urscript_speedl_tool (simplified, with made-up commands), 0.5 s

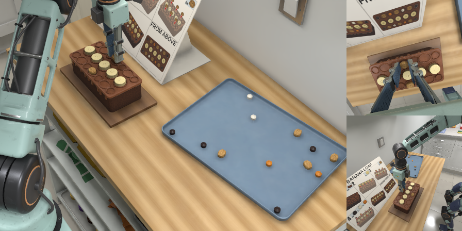R -165 951 1160, 1 100 1, 60 0 -80, 24. Base. Camera 1066, 0 72 69, 100 0 0

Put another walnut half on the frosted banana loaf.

speedl(in_tool([0.001, 0.000, 0.017, 0.00, -0.01, -0.01]), a=5)
rq_move(216)
set_base([0.000, 0.000, 0.000])
